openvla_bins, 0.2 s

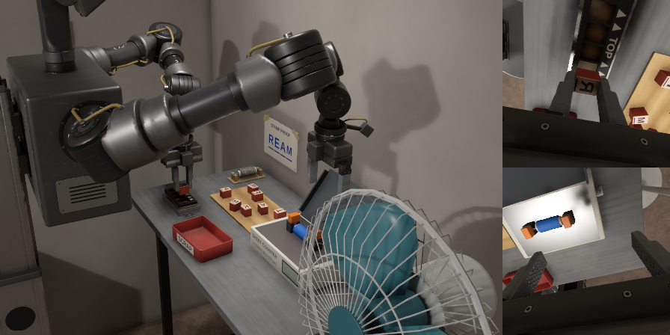R 170 45 1313, 0 91 40, 44 36 -82, 110. L -198 51 1696, -1 92 40, 87 -19 45, 29. Camera 816, 0 -91 -40

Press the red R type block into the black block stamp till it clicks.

128 128 128 128 128 128 255 128 129 129 128 128 128 0
